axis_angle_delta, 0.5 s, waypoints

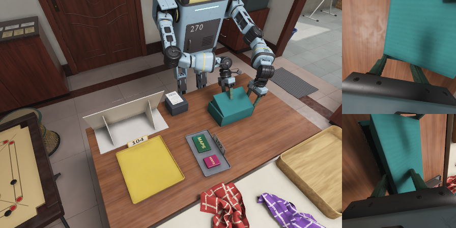R 526 -49 119, 45 0 -89, 89 -1 45, 59. L 599 81 96, 0 -11 -99, -100 1 0, 63. Base. Camera 1210 -723 916, -63 26 -73, 40 92 -2

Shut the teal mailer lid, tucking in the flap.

right position: 0.0 0.0 -0.2; rotation: 0.04 -1.00 0.04 1.7; gripper: 5.8
left position: 0.0 0.0 -1.0; rotation: 0.84 0.32 0.43 0.3; gripper: 6.4
base: 0.0 0.0 0.0
